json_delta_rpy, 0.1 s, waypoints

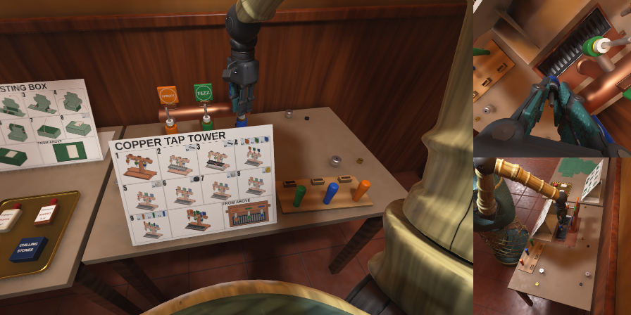R 669 -288 968, 0 0 -100, 96 28 0, 18. Base. Camera 126 -33 1321, 66 -29 -69, -40 -92 0

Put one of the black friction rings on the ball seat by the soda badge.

{"arm": {"position": {"x": -1.0, "y": -0.5, "z": -7.3}, "rotation": {"roll": 0.0, "pitch": -0.1, "yaw": 0.0}, "grip": 0.00}}
